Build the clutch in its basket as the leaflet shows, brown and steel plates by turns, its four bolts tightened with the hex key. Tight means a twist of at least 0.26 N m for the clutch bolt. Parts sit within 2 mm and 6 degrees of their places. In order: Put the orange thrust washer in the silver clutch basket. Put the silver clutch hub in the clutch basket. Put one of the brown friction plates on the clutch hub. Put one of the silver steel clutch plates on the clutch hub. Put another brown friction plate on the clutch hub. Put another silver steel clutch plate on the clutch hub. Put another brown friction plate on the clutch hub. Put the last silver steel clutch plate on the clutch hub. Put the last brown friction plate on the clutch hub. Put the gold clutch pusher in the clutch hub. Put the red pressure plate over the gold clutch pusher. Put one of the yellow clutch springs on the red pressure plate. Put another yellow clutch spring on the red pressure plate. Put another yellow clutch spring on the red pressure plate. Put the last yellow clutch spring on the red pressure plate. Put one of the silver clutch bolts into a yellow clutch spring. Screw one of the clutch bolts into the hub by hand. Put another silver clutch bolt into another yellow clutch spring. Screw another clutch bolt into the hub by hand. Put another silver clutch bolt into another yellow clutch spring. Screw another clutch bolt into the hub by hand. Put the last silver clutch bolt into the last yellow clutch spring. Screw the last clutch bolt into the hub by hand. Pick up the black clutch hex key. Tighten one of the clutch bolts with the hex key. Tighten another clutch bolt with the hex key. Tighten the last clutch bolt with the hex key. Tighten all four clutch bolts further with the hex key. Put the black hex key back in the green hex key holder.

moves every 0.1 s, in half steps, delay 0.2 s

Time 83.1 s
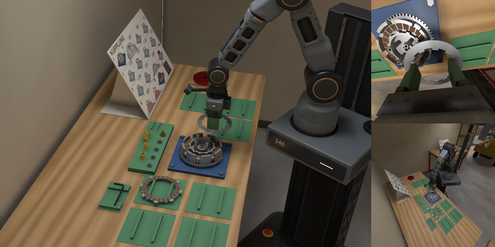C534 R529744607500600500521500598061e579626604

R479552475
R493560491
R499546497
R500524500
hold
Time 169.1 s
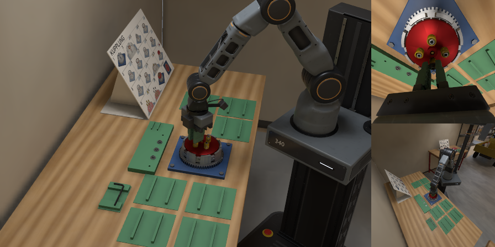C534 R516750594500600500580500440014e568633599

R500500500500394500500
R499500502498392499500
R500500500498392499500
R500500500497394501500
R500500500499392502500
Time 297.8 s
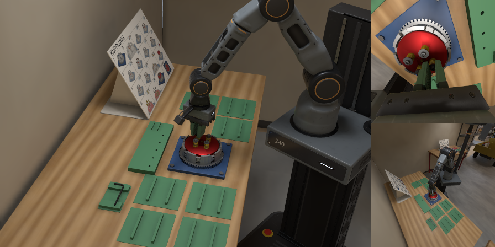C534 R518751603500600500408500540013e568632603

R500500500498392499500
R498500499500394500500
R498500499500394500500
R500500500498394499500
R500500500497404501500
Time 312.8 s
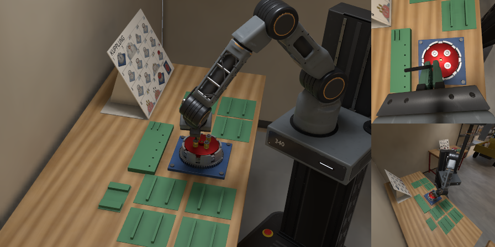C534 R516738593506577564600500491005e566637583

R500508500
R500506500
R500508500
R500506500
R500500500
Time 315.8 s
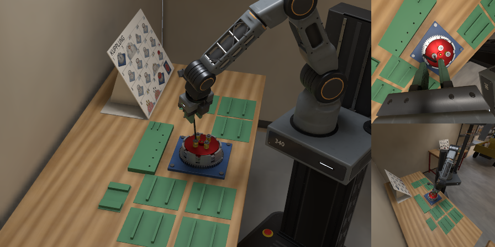C534 R513725591494595531574483565024e580626593

R494494511465428472500
R497494508470438476500
R498494506477454481500
R499496504487472489500
hold
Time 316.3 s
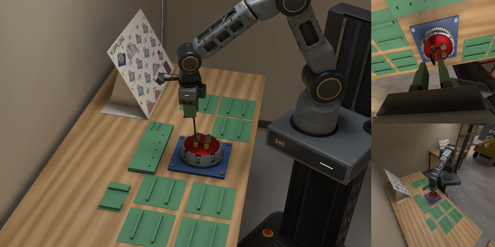C534 R512724594509600501517497599024e578626599

hold
R502500501500500500500
hold
R500500500
hold
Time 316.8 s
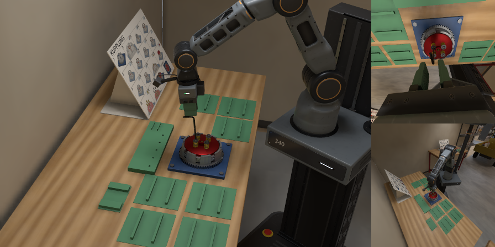C534 R512724594512599499508500600024e576627600

hold
R500502500
R503516499501498498500
R504530499
R504538499
R504540499
R505538498
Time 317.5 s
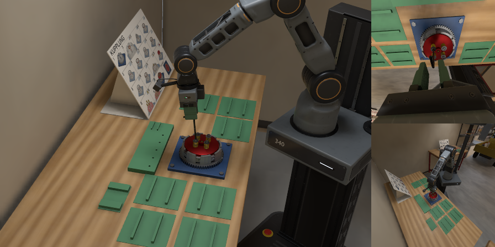C534 R512729594513599499508500600024e573629600

R504530499
R502516501
hold
hold
R500500500500500500476
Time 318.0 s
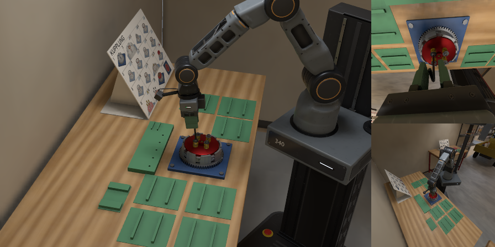C534 R513736594513599499508500600024e571631600

hold
hold
hold
hold
hold
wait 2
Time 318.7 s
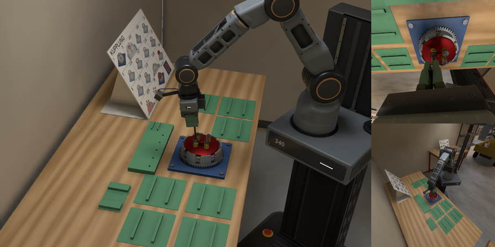C534 R513736594513599499508500600004e571631600

R503500499501500503500
R507500498501500509500
R509500499501500515500
R509500499500500517500
R507502498500500513500
R504504499500500506500
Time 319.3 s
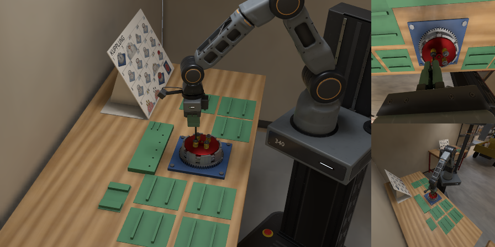C534 R515735594503600500508500600004e575628600

R502508501
R500508500500500500500
R500500500
hold
hold
hold
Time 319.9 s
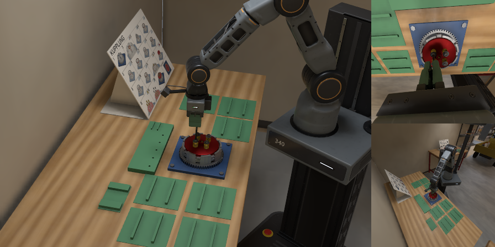C534 R515735594500600500508500600004e576627600

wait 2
R500500500500518500500
R501500503500538500500
R501500503500546500500
R501500503500546500500
R499500502501544498500
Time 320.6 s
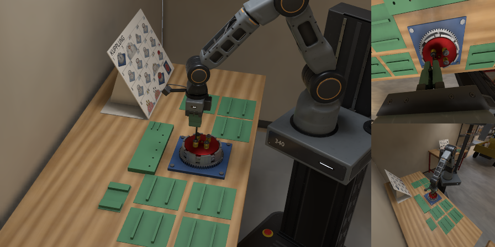C534 R515735594500600500526500597004e577627600

R499500502501544498500
R501500503500544500500
R502500501502546501500
R502500501502546501500
R502500501500546500500
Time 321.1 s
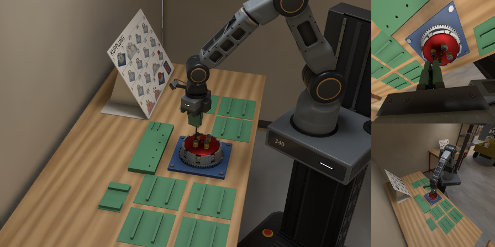C534 R515735595500600500563500577004e577627600

R502500501500546500500
R502500501500546500500
R502500501500546500500
R502500501500544500500
R502500501500534500500
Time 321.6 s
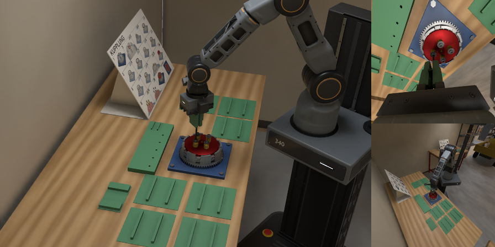C534 R516735595500600500588500548004e577627600

R500500500500522500500
R501500498502518501500
R500500500502516501500
R500500500500516500500
R500500500500518500500
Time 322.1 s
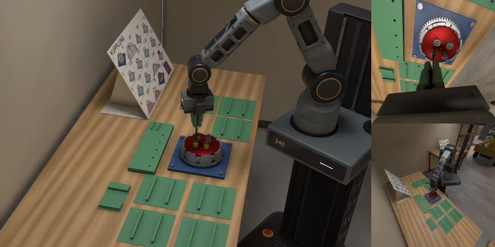C534 R516735595500600500598500521004e577627600

R500500500500518500500
R500500500500518500500
R500500500500518500500
R500500500500518500500
R500500500500518500500
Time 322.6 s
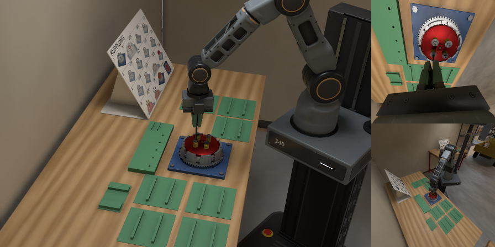C534 R516735595500600500600500508004e577627600

R500500500500516500500
R500500500502516501500
R500500500502518501500
R500500500500518500500
R500500500500518500500
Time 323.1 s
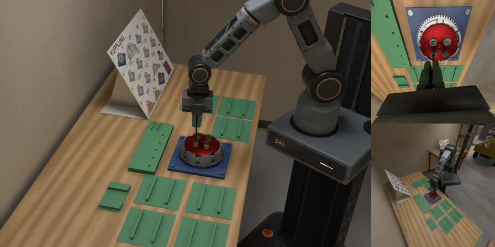C534 R517735595500600500600500493004e577627600

R500500500500518500500
R501500498502518501500
R501500498502518501500
R500500500500518500500
R500500500500520500500
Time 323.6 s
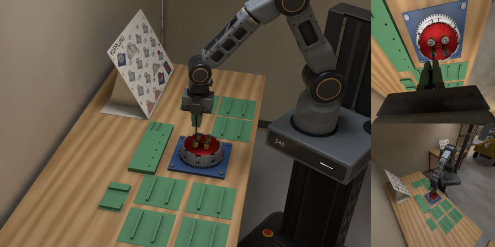C534 R517735595500600500598500481004e577627600

R500500500500496500500
hold
hold
hold
hold
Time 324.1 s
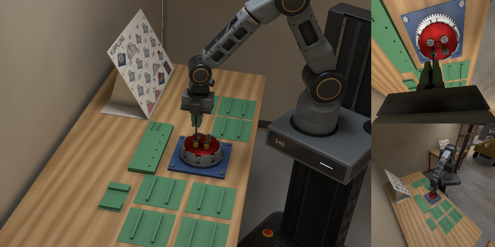C534 R517735595500600500597500477004e577627600

R500500500500492500500
R500500500500488500500
R500500500500492500500
R500498500500496500500
R500488500
R502480501500496500500
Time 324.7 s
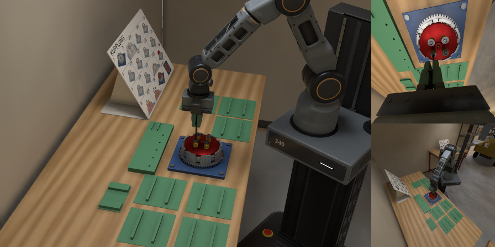C534 R517735595500600500599500483004e577626600

R506484502500474500500
R508494503500448500500
R509498503500424500500
R512500509498408499500
R514500509498402499500
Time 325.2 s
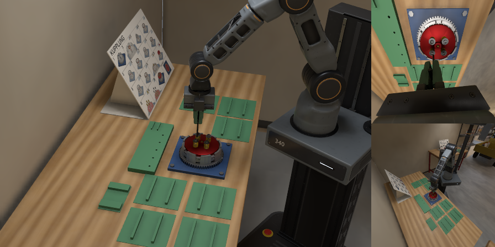C534 R518732595500600500599500511004e581625600

R514502507500400500500
R516502508500400500500
R514500507500400500500
R514500507500398500500
R514500507501398498500
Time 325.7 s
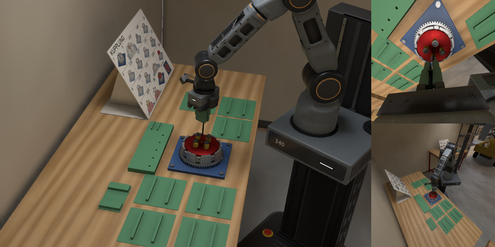C534 R521732597500600500558500581004e583624601

R514500507501402498500
R512500509498410499500
R509500505498428499500
R508502503500450500500
R506502502500474500500
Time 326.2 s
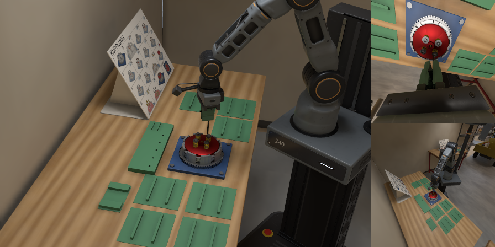C534 R525733600500600500470500595004e585623602

R502500501500492500500
hold
R498500499500500500500
R500500500
hold
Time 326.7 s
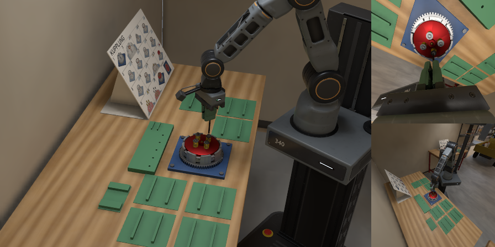C534 R526733600500600500448500586004e586623602

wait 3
R500502500
R501506503
R501510503
R499510502
R500508500
R500508500
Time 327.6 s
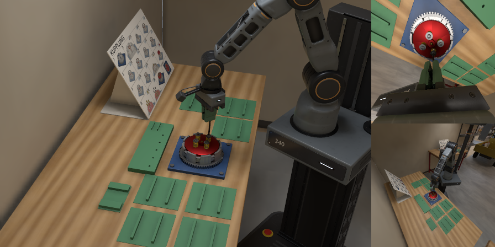C534 R526734600500600500448500586004e585623602

R500508500
R500500500
hold
hold
hold
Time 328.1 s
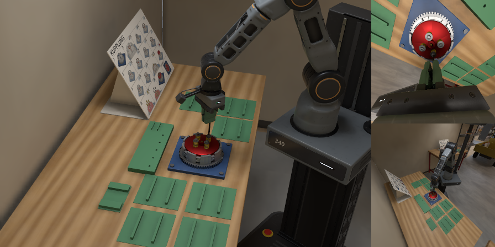C534 R526735600500600500448500586004e584623602

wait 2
R499500502500518500500
R499500502500538500500
R499500502500544500500
R499500502502544501500
R499500502502546501500
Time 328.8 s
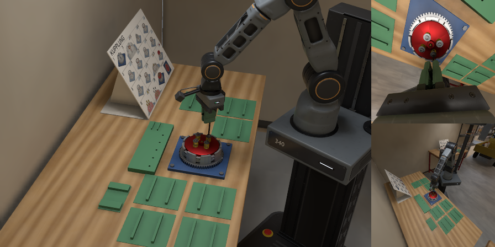C534 R526735601500600500461500592004e584623602

R501500503500546500500
R501500503500546500500
R501500503500546500500
R501500503500546500500
R501500503500546500500
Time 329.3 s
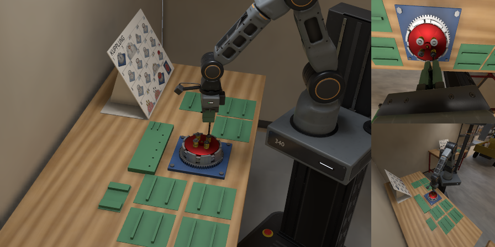C534 R526735601500600500506500600004e584623602

R501500503500546500500
R502500501502544501500
R500500500502534501500
R499500502500522500500
R499500502500518500500
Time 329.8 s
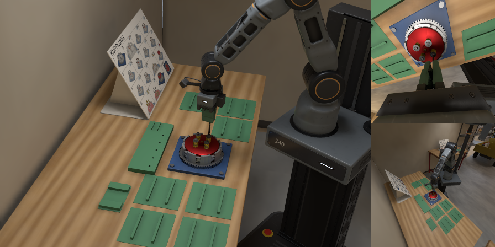C534 R526735602500600500545500589004e584623603

R499500502500518500500
R499500502500518500500
R500500500502516501500
R500500500502516501500
R499500502500518500500
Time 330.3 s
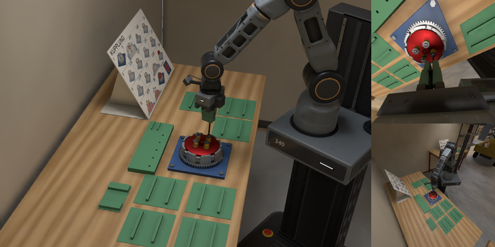C534 R526735602500600500558500581004e584623603

R499500502500518500500
R500500500502518501500
R502500501501518503500
R502500501501518503500
R499500502500518500500
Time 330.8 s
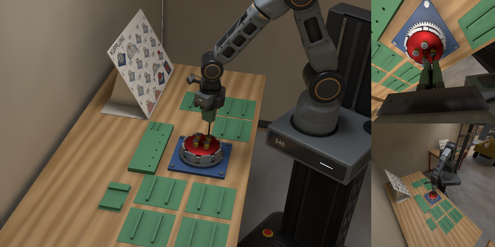C534 R526735602500600500568500573004e584623603

R499500502500518500500
R500500500502520501500
R500500500502518501500
R500500500502518501500
R500500500502520501500
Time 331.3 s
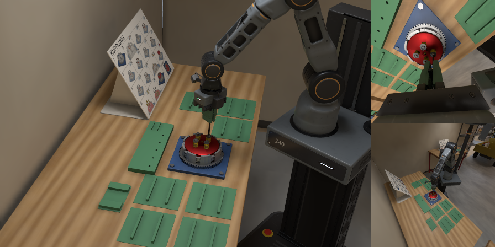C534 R527735602500600500578500562004e584623603

R502500501501518503500
R501500503499518502500
R499500502500518500500
R500500500502518501500
R500500500502518501500
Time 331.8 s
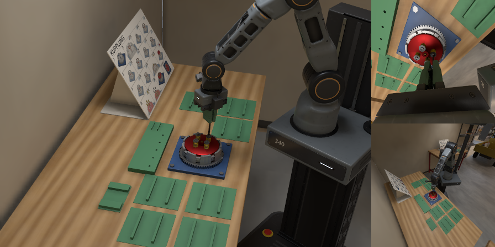C534 R527735602500600500587500550004e584623603

R500500500502520501500
R500500500502520501500
R500500500502502501500
hold
hold
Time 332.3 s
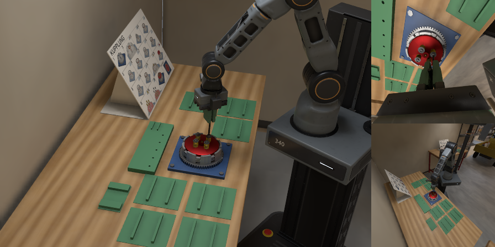C534 R527735602500600501593500538004e584623603

R500500500500500500500
hold
hold
R500500500500492500500
R500500500500484500500
R500500500500486500500
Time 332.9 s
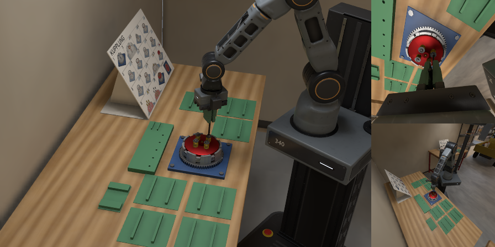C534 R527735602500600501591500542004e584623603

hold
R500492500
R499482502498498499500
R496482501498484499500
R492490499500462500500
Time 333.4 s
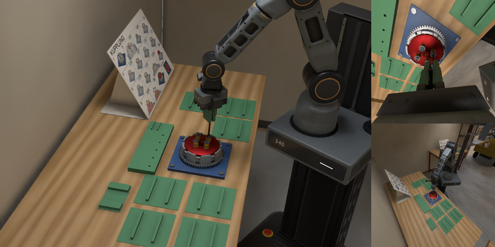C534 R527734602500600501588500548004e585623603

R485498499500438500500
R480500501498420499500
R478502503498410499500
R476502502500406500500
R477500500500408500500
